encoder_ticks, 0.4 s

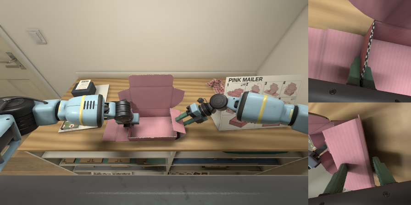R joints 89 50 -102 96 124 -42 21, 453 -147 70, -1 71 -71, 1 -70 -71, 55. L joints 89 33 -104 104 54 -69 82, 474 134 17, 32 0 -95, 0 -100 0, 3. Torso joints 502. Base. Head 0 46. Camera 112 0 569, 70 0 -72, 0 -100 0
3059,2621,887,3144,3459,1567,2290,55,3059,2418,861,3230,2668,1264,2979,3,502,0,0,2048,2049,2570

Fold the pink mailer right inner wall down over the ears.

3079,2566,889,3140,3436,1580,2357,52,3050,2411,855,3216,2666,1272,2974,5,501,0,0,2048,2049,2570
